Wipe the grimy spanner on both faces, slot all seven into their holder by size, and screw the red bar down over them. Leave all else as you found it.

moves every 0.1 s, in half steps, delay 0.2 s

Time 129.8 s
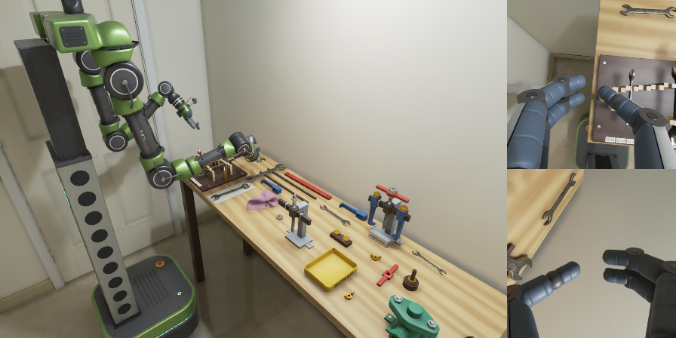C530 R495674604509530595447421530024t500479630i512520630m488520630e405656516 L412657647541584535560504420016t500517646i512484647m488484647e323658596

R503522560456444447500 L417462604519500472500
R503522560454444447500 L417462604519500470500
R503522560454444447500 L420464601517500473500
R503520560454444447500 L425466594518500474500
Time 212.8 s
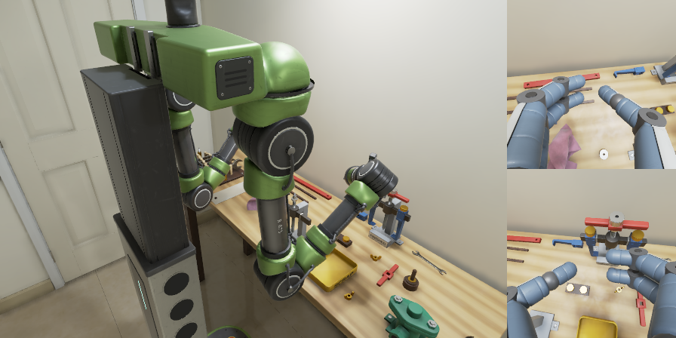C530 R587645464551564558575500434031t500476629i512523630m488523630e508658388 L536645531570564532541500409016t500517646i512484647m488484646e440658478

R506506489501512508500t500504500i500496500m500496500
R518516476505526515500t500505498i500496499m500497499
R531528458507544527500t500503500i500497500m500498500
R541536446510556535500t500505498i500496499m500497499
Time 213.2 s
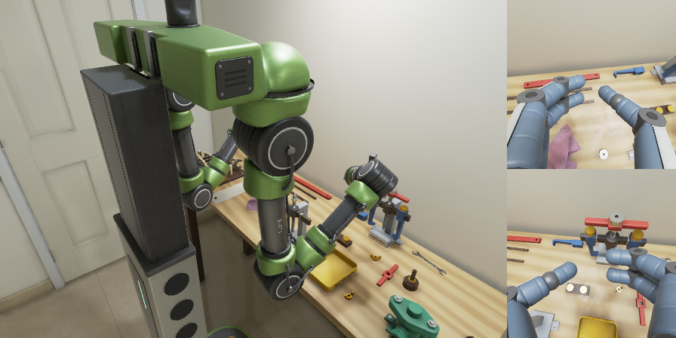C530 R587645463551565556573502432027t500477629i512522630m488522630e507658388 L536645532570564532541500409016t500517646i512484647m488484646e440658478

R548542439511566541500t500511494i500492496m500492497
R554548436512572543500t500502500i500498500m500499500
R564552440512574545500t500496503i500502502m500501502
R573558444512574545500
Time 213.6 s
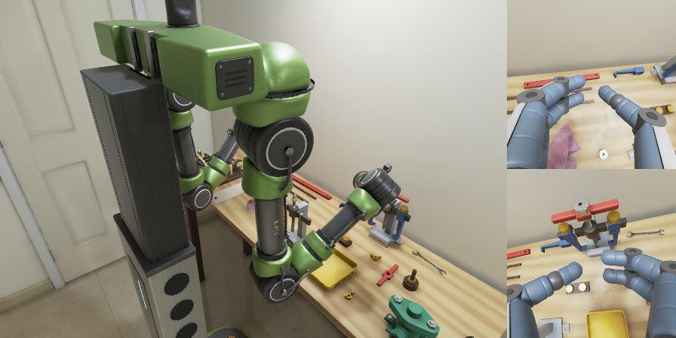C530 R596653452553575541539521411012t500486625i512515628m488516628e504658386 L536645531570564532541500409016t500517646i512484647m488484646e440658478

R585566452512574545500
R593574461510574545500
R601578472510570543500i500501500
R606580479509568539500
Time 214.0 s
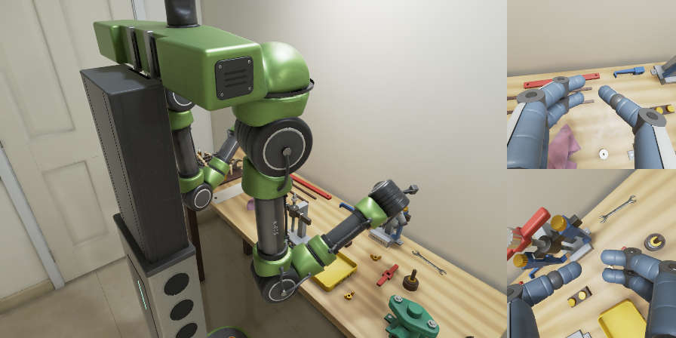C530 R609664443545586525491532406021t500480629i512519631m488519631e508658388 L536645531570564532541500409016t500517646i512484647m488484646e440658478

R607582487509564537500
R608582489508562535500
R604580492508558533500
R598574493508554531500
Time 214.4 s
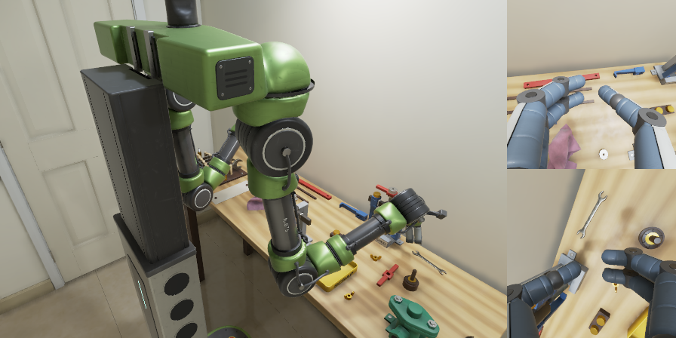C530 R625677440533593516454530417022t500480629i512519631m488519631e522656392 L536645531570564532541500409016t500517646i512484647m488484646e440658478

R582560494507544525500
R562546495505534519500
R536526496504520511500
hold
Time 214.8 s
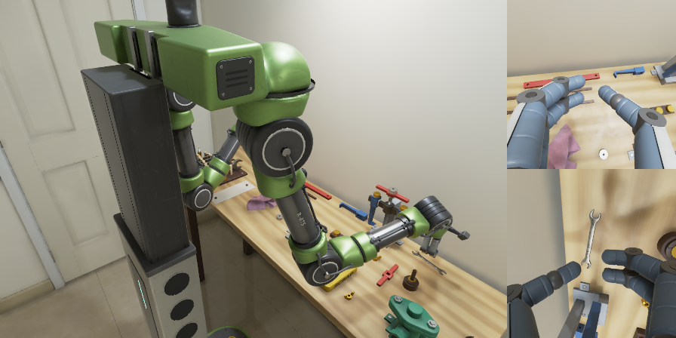C530 R642690439518597512425522438022t500480629i512519631m488519631e536651396 L536645531570564532541500409016t500517646i512484647m488484646e440658478

R502500500500504500500
R498498500
hold
hold
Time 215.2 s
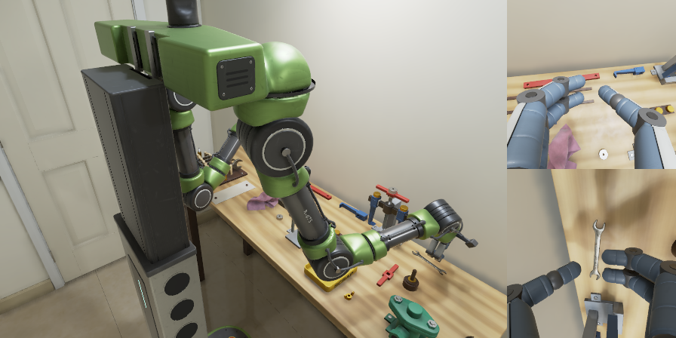C530 R644692438517598513422521442022t500480629i512519631m488519631e538650396 L536645531570564532541500409016t500517646i512484647m488484646e440658478

R500514500500504500500
R500532502500510500500
R500554502500516500500
R500566502500520500500
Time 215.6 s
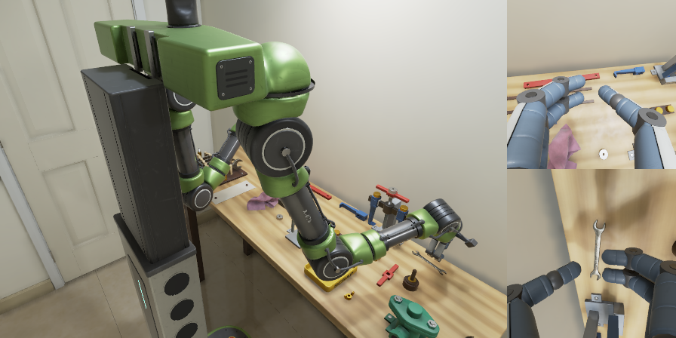C530 R645694439517598512420521443022t500480629i512519631m488519631e538650397 L536645531570564532541500409016t500517646i512484647m488484646e440658478

R502566502500518500500
R500558502500514500500
R500546500
R498538500
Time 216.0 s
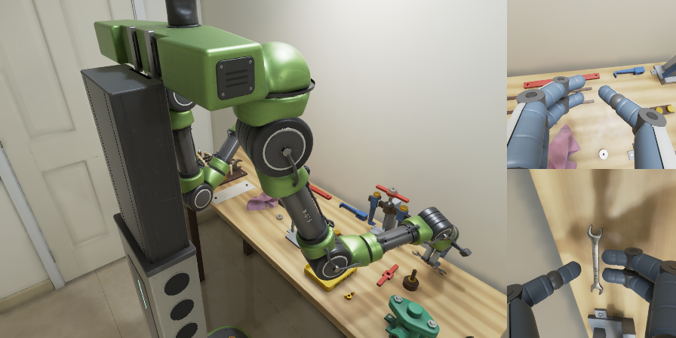C530 R645704439518598510415520451022t500480629i512519631m488519631e538650398 L536645531570564532541500409016t500517646i512484647m488484646e440658478

R498524498
hold
hold
Rm500501501
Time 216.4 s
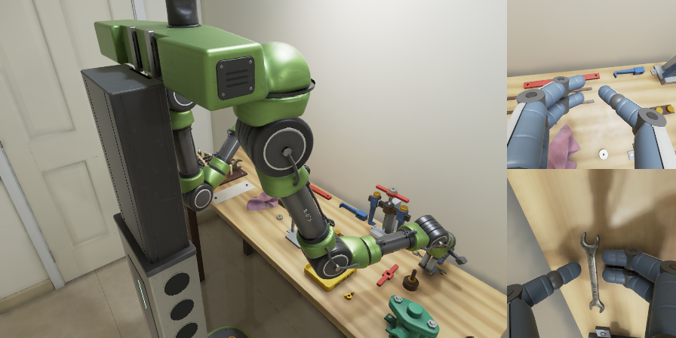C530 R645710439518598510414521453021t500480629i512519630m488518630e538650398 L536645531570564532541500409016t500517646i512484647m488484646e440658478

Rm500502501
hold
Rt500505500i500496501m500496501 Lt500503500i500497500m500497500
R498500500
Rt500505500i500496501m500496501
Rt500505500i500496501m500496501
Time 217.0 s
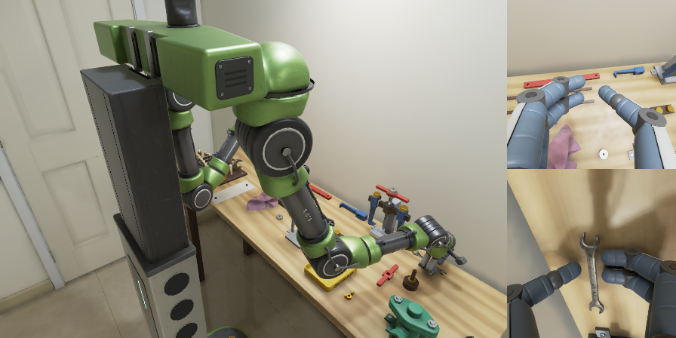C530 R645710439518598510414520453015t500483629i512516630m488515630e538650398 L536645531570564532541500409020t500519646i512482647m488482646e440658478

Rt500505500i500496500m500496500
Rt500505500i500495500m500495500
Rt500505500i500495500m500495500
Rt500505500i500495500m500495500
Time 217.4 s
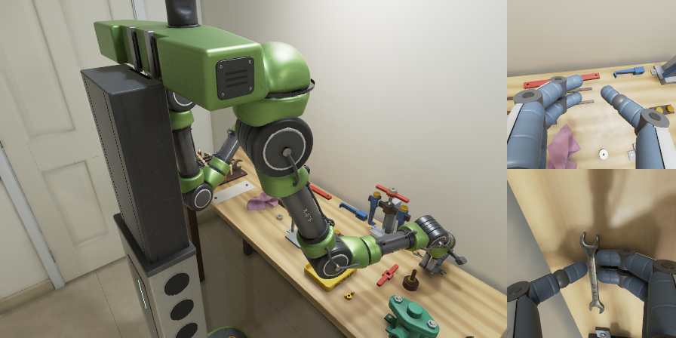C530 R645710439518598510414520453006t500489629i512512630m488511630e538650398 L536645531570564532541500409022t500520646i512481647m488481646e440658478

Rt500504500i500495500m500498500
Rt500501499i500499499m500499499
Rt500503497i500498498m500497498
R500500498t500505496i500496497m500496497
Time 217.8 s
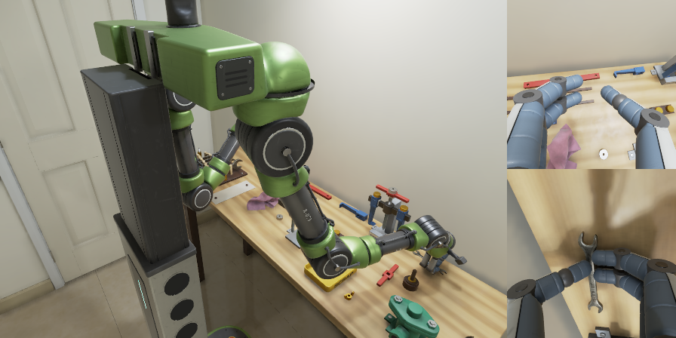C530 R645710439518598510414521453000t500492630i512509631m488509631e538650398 L536645531570564532541500409022t500520646i512481647m488481646e440658478

R500496498t500506496
R498494498
R498490498
R498484500
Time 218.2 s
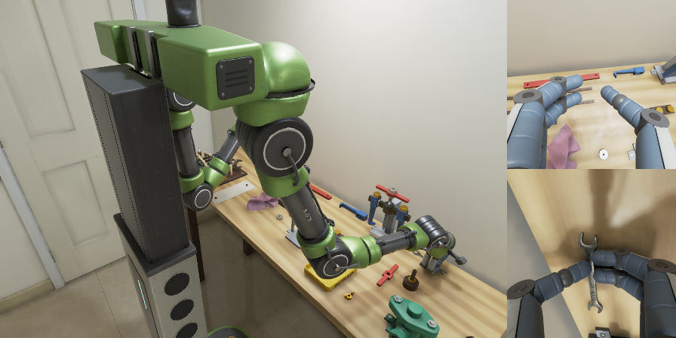C530 R645710439518598510414520453000t500491630i512509631m488509631e538650398 L536645531570564532541500409022t500520646i512481647m488481646e440658478

R498472500
R498454500502500498500
R495428497501500496500
R491400494503500493500
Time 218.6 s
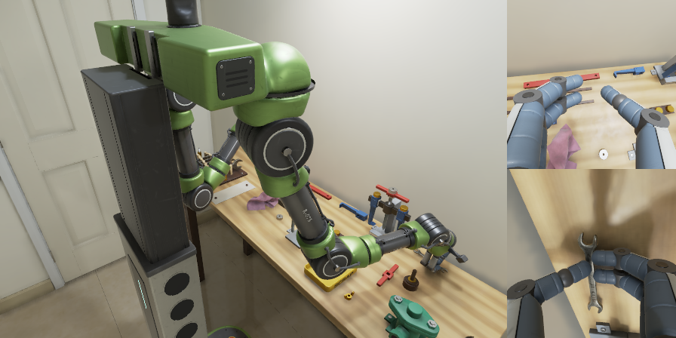C530 R645704439519598510414521453000t500491630i512509631m488509631e538650398 L536645531570564532541500409022t500520646i512481647m488481646e440658478

R468394481503498491500
R435412467505494491500
R403434468508482488500
R385442492513466483500
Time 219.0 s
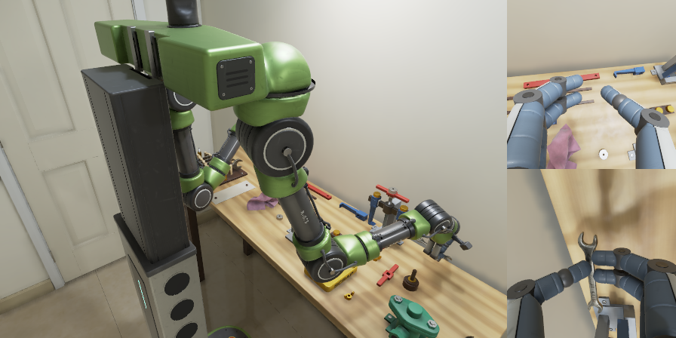C530 R639689436523596513416526452000t500491630i512509631m488509631e532653395 L536645531570564532541500409022t500520646i512481647m488481646e440658478

R380442523518452476500
R382442547522442474500
R389442560523438471500
R396442565525436471500
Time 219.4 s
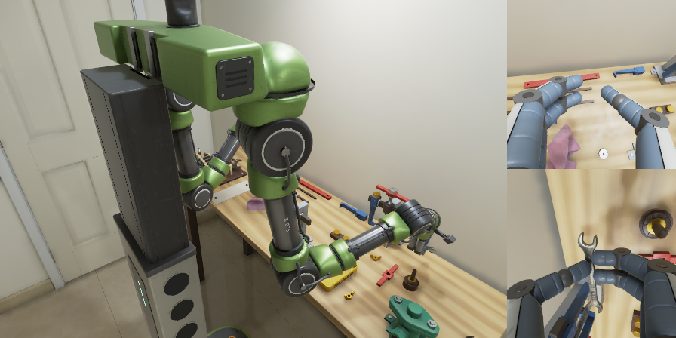C530 R622680439530592526433540437000t500491630i512509631m488509631e513657389 L536645531570564532541500409022t500520646i512481647m488481646e440658478

R398440569525436471500
R400440568526434473500
R400440568526434473500
R400440568525434471500
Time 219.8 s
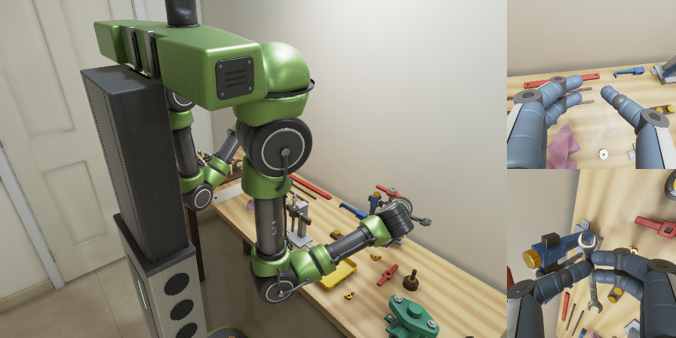C530 R605670451530582549467557425000t500491630i512509631m488509631e502658386 L536645531570564532541500409022t500520646i512481647m488481646e440658478

R401440570525436471500
R401442570525436471500
R401442570526436473500
R401440570526434473500
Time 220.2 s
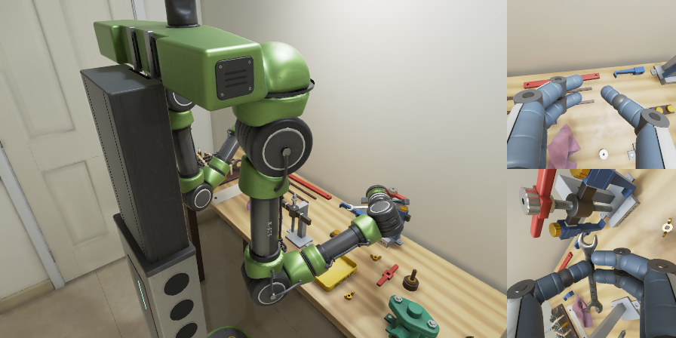C530 R586659465519568571511571430000t500491630i512509631m488509631e499658385 L536645531570564532541500409022t500520646i512481647m488481646e440658478

R403440570526434473500 L500492490494504499500
R403440570525434471500 L505480471481510497500
R405440574525436471500 L511464447464518494500
R410440577525436471500 L517450422448526493500
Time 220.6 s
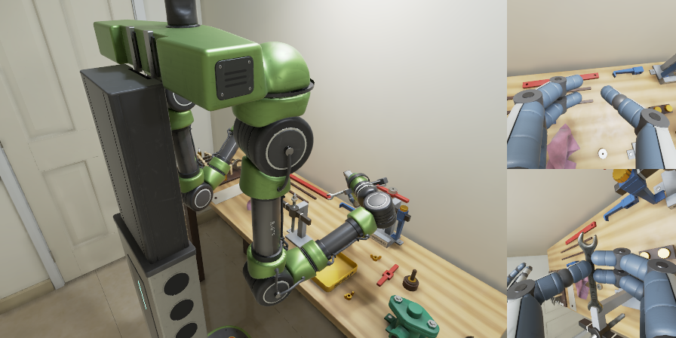C530 R569648477500555583546574451000t500491630i512509631m488509631e502658386 L536643529571565525538494408022t500520646i512481647m488481646e441658479

R431444583522440476500 L522440407437532491500
R465452589519448478500 L523438398433536491500
R503464585514462485500 L522442407437534491500
R529480570509478492500 L519452422448528493500
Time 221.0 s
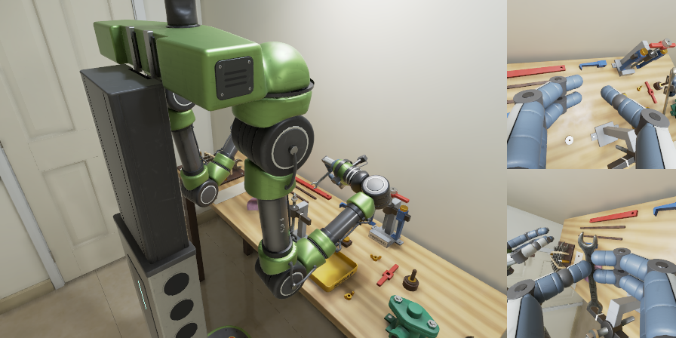C530 R558640489481547586567570476000t500491630i512509631m488509630e513657393 L540635515575565494523465409022t500520646i512481647m488481646e446657485

R534490545 L513466445462520494500
R522496520 L505480469
hold
hold
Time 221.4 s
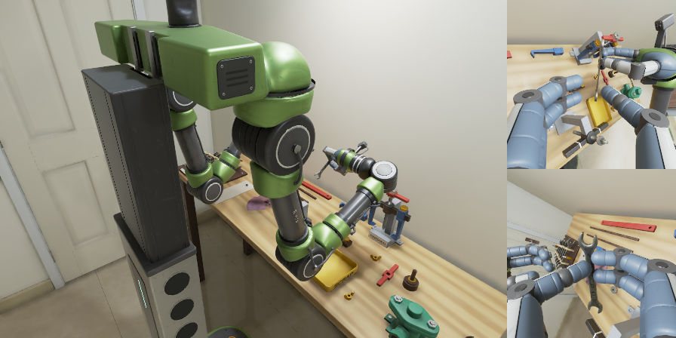C530 R563638499474545586571569485000t500491630i512509631m488509630e524654401 L543628504575558468510442419022t500520646i512481647m488481646e449656487

L497498496
hold
hold
hold
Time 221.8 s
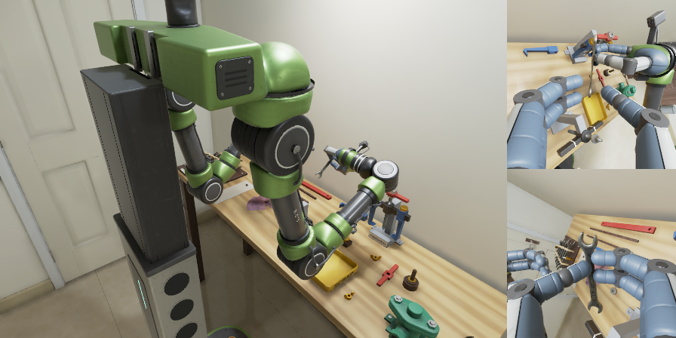C530 R563638499475545586571569485000t500491630i512509631m488509630e524654401 L542628503575558468510442419022t500520646i512481647m488481646e449656486

L509510492
L522520486
L539534477
L548542473
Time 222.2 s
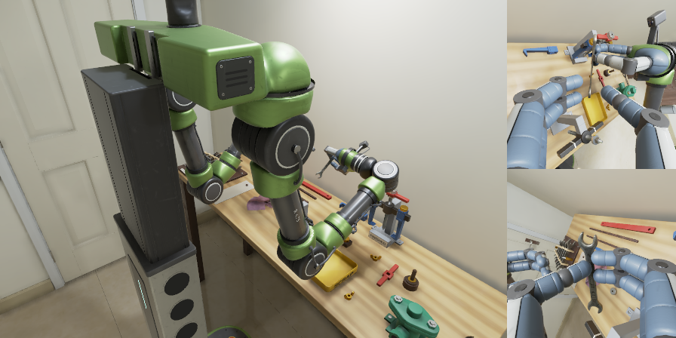C530 R563638499475545586571569485000t500491630i512509631m488509630e524654401 L544629502575558468510442419022t500520646i512481647m488481646e449656486

L550544473
L546540476
L539532481
L532526484
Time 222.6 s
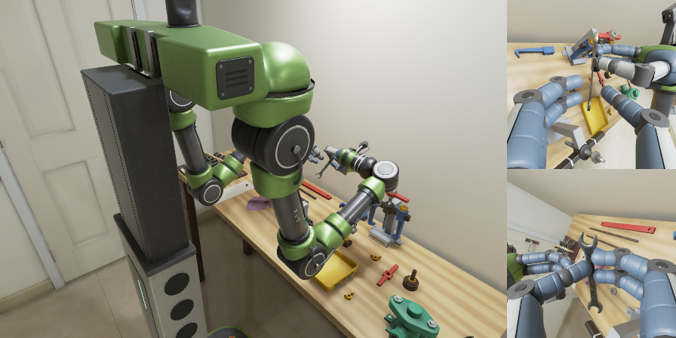C530 R563638499475545586571569485000t500491630i512509631m488509630e524654401 L552637498575558468510442419022t500520646i512481647m488481646e449657484

Rm500497499 L520516488
hold
hold
hold
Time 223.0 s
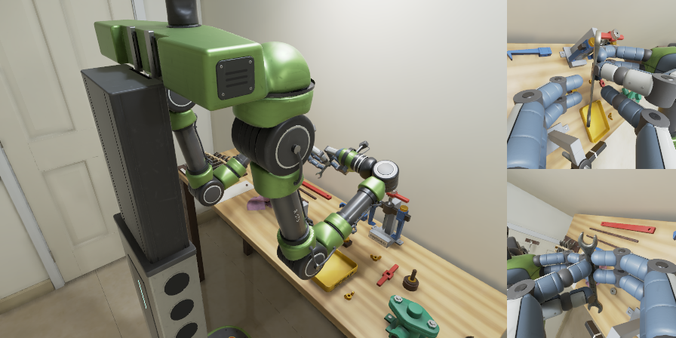C530 R563638499475545586571569485000t500491630i512509631m488509631e524654401 L557640496575558468510442419022t500520646i512481647m488481646e450657484

hold
L500500498t500494500i500505500m500505500
hold
Lt500494500i500505500m500505500
Lt500494500i500506500m500505500
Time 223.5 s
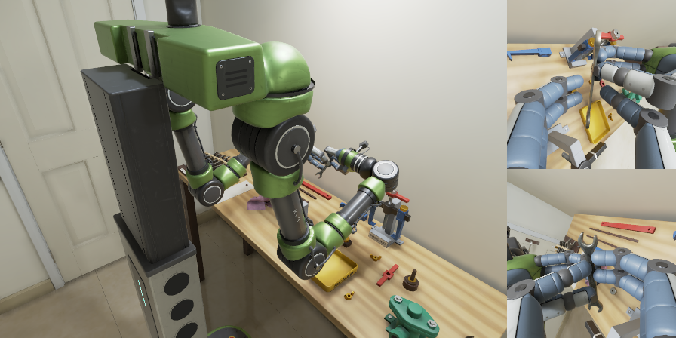C530 R563638499475545586571569485000t500491630i512509631m488509631e524654401 L557640496575558468510442419015t500516646i512484647m488484647e450657484

Lt500494500i500506500m500505500
Lt500494500i500506500m500505500
Lt500494500i500506500m500505500
Lt500499500i500505500m500505500
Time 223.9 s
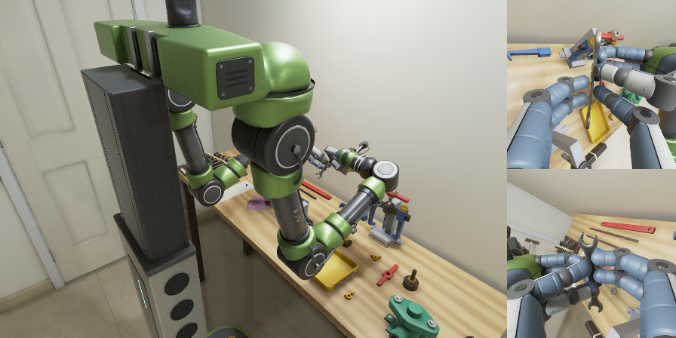C530 R563638499475545586571569485000t500491630i512509631m488509631e524654401 L557640496575558468510442419002t500509646i512491647m488490647e450657484

Lt500493496i500506497m500505498
Lt500480489i500515492m500514493
Lt500470481i500522487m500521488
Lt500469478i500525485m500524486
Lt500469479
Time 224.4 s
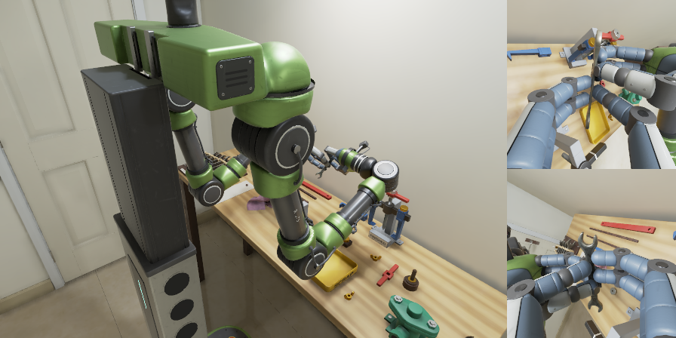C530 R563638499475545586571569485000t500491630i512509630m488509631e524654401 L557641496575558468510442419000t500507645i512493647m488492646e450657484

Lt500470480
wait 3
L498498500
hold
hold
Rt500503498i500498499m500498499 L498496498
Rt500500499i500499500m500499500
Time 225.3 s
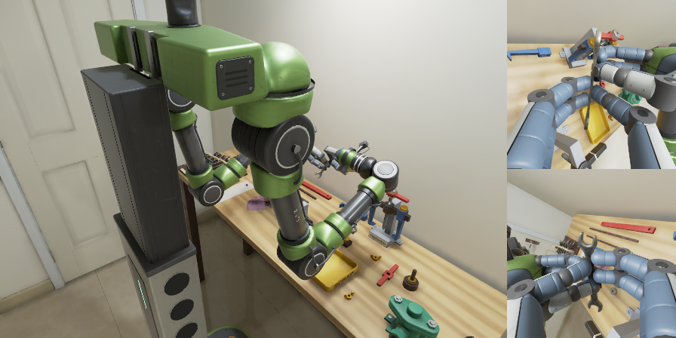C530 R563638499475545586571569485000t500491630i512508630m488509631e524654401 L557641496575558468510442419000t500506645i512493646m488492646e450657484

R499498496t500498500i500502500m500502500
Rt500497500i500504500m500504500
Rt500496500i500505500m500505500
R497496496t500492500i500508500m500508500
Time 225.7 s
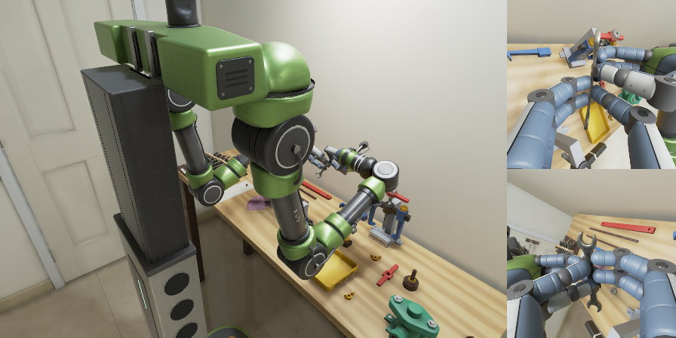C530 R564638499475545586571569485003t500489630i512510630m488510631e524654401 L557640496575558468510442419000t500506645i512493646m488492646e450657484

R498490488t500491500i500508500m500508500
R500482476
R504474463
R504468455
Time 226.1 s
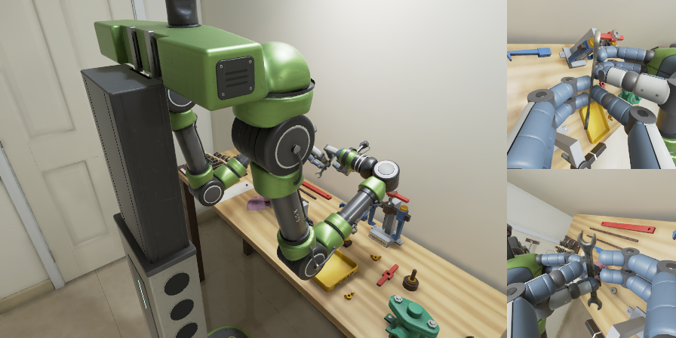C530 R564636497475545586571569485020t500480630i512518630m488518631e524654400 L557640496575558468510442419000t500506645i512493646m488492646e450657484

R504468457
R502472463
R500482476 Lt500471481i500526485m500525485
hold
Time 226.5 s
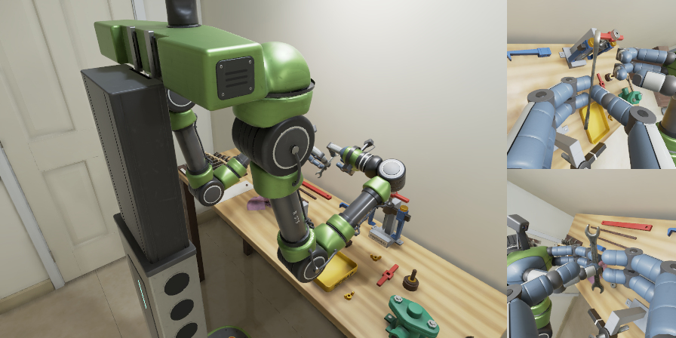C530 R565631489475545586571569485023t500479630i512519630m488519631e524655399 L557640496575558468510442419000t500506645i512493646m488492646e450657484

hold
hold
hold
B497504500
B492511500
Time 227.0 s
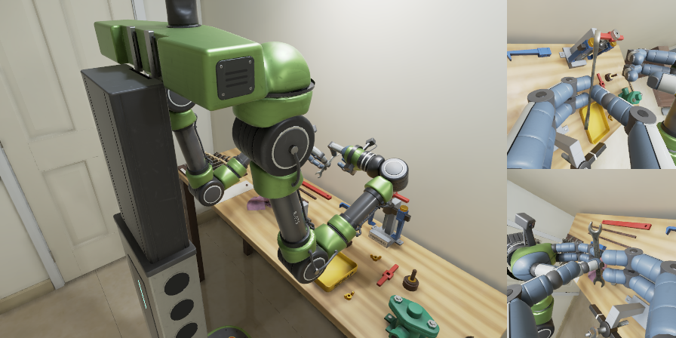C530 R565631489475545586571569485023t500479630i512519630m488519631e524655398 L557640496575558468510442419000t500506645i512493646m488492646e450657484

B485519500
R488496502500500498500 L488496502 B479527500
B473534500
B468540500
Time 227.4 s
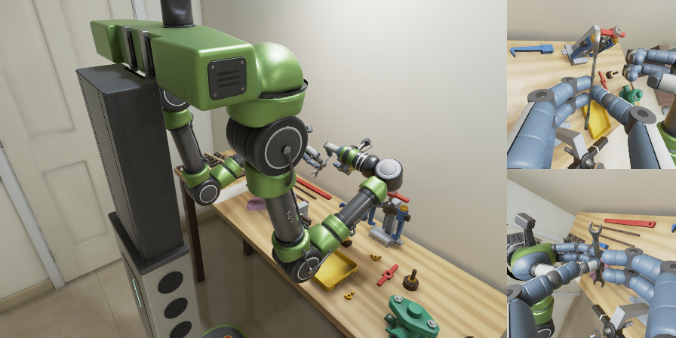C530 R557631491474544586571569485023t500479630i512519630m488519631e515655401 L549640498575558468510442419000t500506645i512493646m488492646e441657486

B464545500
B461549499
B459552499
R498498500 B457554500
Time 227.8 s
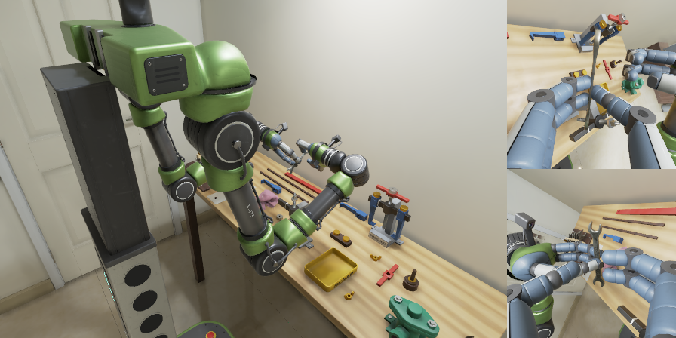C530 R530631498475545586571569485023t500479630i512519630m488519631e492655407 L522640505575558468510442419000t500506645i512493646m488492646e418657492

B457555500
B457555500
B458553500
B459551500
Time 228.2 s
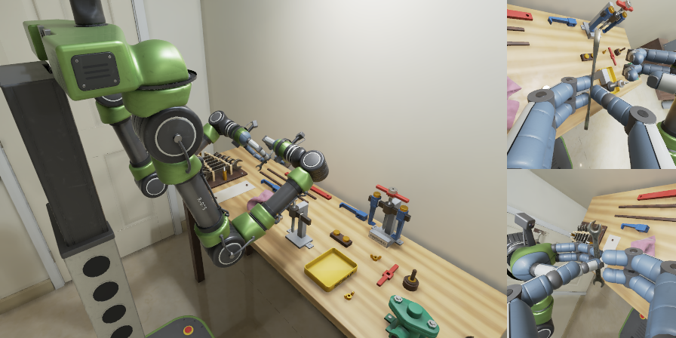C530 R504630505475545586571569485023t500479630i512519630m488519631e464655415 L497640512575558468510442419000t500506645i512493646m488492646e390657500

Lt500472482 B463547500
B467542500
B471536500
B476531500
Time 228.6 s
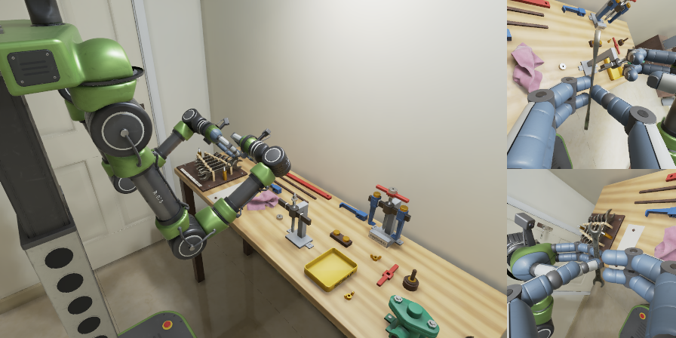C530 R479630512475545586571568485023t500479630i512519630m488519631e439655421 L471640519575558468510442419000t500506645i512493646m488493646e365656507

B482524500
B488515500
B494507500
hold
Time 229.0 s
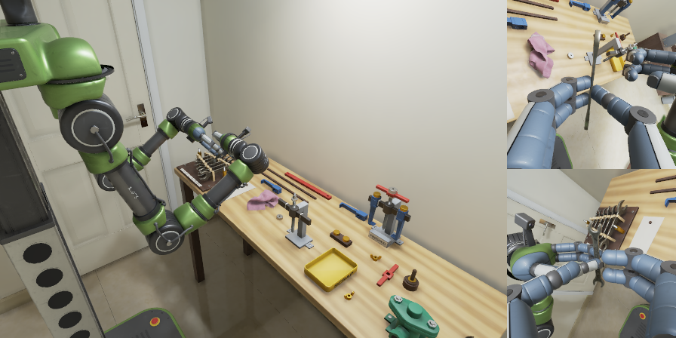C530 R466630516475545586571568485023t500479630i512519630m488519631e426655425 L458640523575558467510442419000t500506645i512493646m488493646e352656511

hold
hold
hold
hold
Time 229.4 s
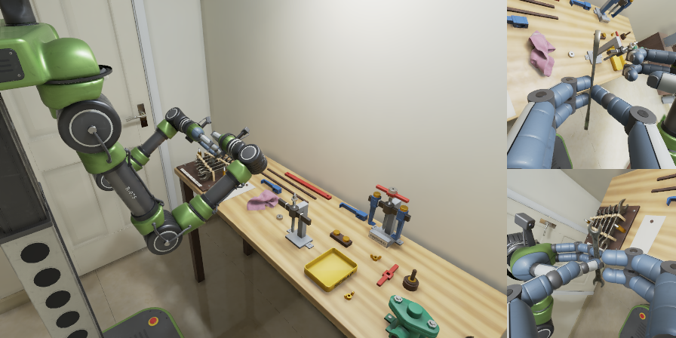C530 R467631515475545586571569485023t500479630i512519630m488519631e425655425 L459640522575558468510442419000t500506645i512493646m488493646e352656511

hold
hold
hold
L493506518503498504500
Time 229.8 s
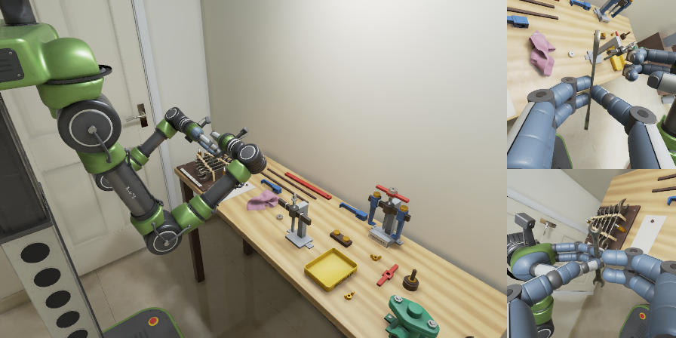C530 R466630515475545586571569485023t500479630i512519630m488519631e425655425 L458640522575558468510442419000t500506645i512493646m488493646e352657510

L485514539508494509500
L472524570513490514500
R496498499 L465530591518486519500
L460536607520484523500
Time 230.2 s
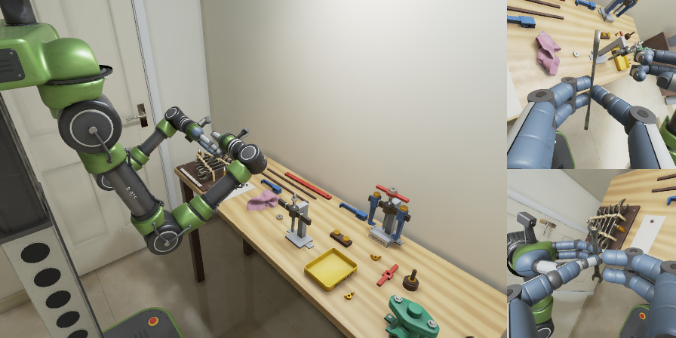C530 R466630515475545586571569485023t500479630i512519630m488519631e425655425 L456643530573563473516447417000t500506645i512493646m488493646e352656512

L457540615521482527500
L456542619521482529500
L456542619519484529500
L456542619520484531500
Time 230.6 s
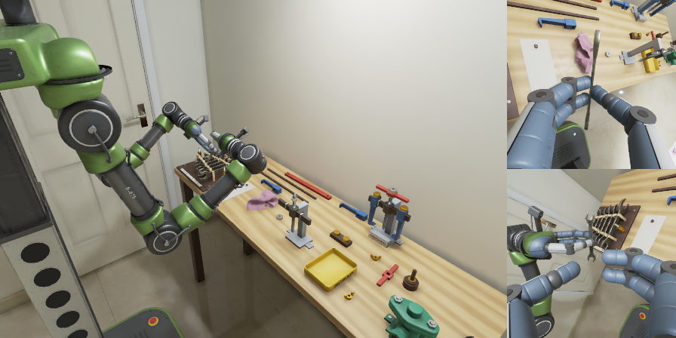C530 R466630515475545586571569485023t500479630i512519630m488519631e425655425 L450649548566574486529458414000t500506645i512493646m488493646e354655517

L458540619518486531500
L459540621518486531500
L460542621516486532500
L469544623514488532500t500473483i500527484m500526484
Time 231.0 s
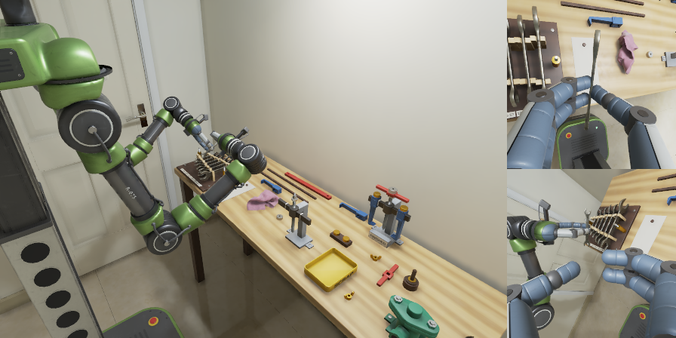C530 R466630515475545586571569485023t500479630i512519630m488519631e425655425 L443657569552585500543474413000t500506645i512493646m488493646e357653525

L481544623512488532500
L492546625510488531500
L498546624510490531500
L489546624510490531500
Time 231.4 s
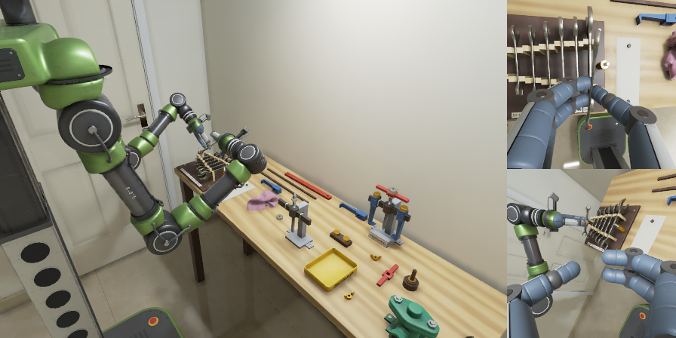C530 R466630515475545586571569485023t500479630i512519630m488519631e425655425 L439665590535593509552489415000t500506645i512493646m488493646e363648535

L477542620508490533500
L453540612506490533500
L433538601504490534500
L428550584500492533500
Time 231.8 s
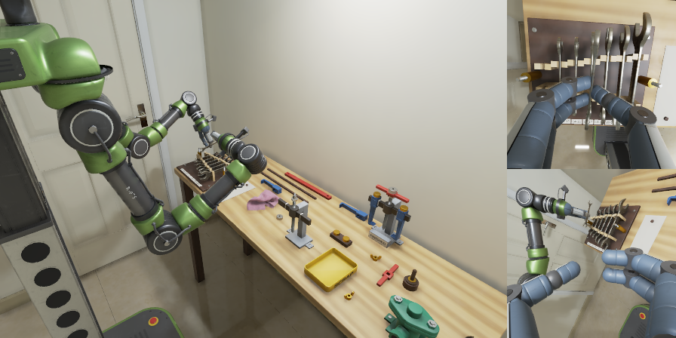C530 R466630515475545586571569485023t500479630i512519630m488519631e425655425 L436673612516598514558502418000t500506645i512493646m488493646e369639548

L437562566495494531500
L460566540490496524500
L481560518489498516500
L494540503
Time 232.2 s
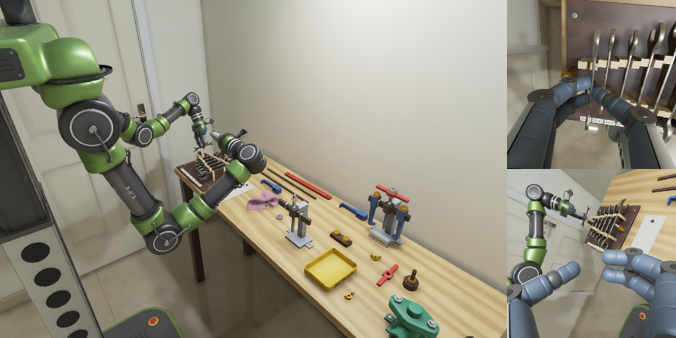C530 R466630515475545586571569485023t500479630i512519630m488519631e425655425 L424685625497599511559511420000t500506645i512493646m488493646e371632557

L500518498497500505500
hold
hold
hold
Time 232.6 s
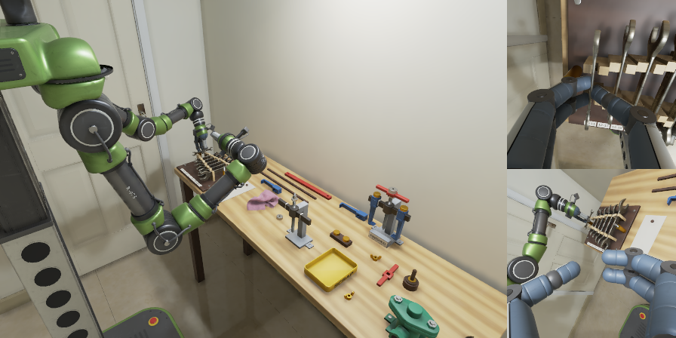C530 R466630515475545586571569485023t500479630i512519630m488519631e425655425 L424689625493599508559511420000t500506645i512493646m488493646e373629560

hold
hold
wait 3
L499508496
L497518496500498498500
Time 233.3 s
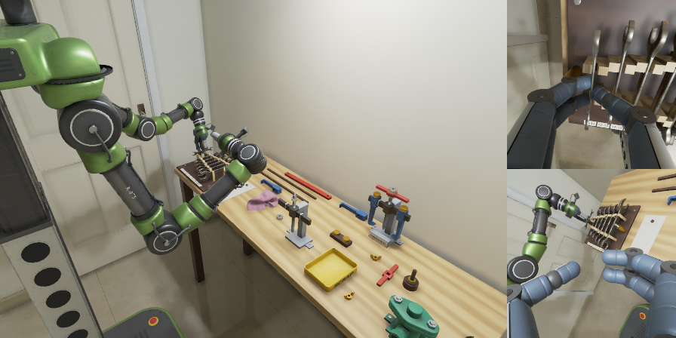C530 R466630515475545586571569485023t500479630i512519630m488519631e425655425 L424689625493599508559511420000t500506645i512493646m488493646e373629560

L497524496
L498524498
L498516498
hold
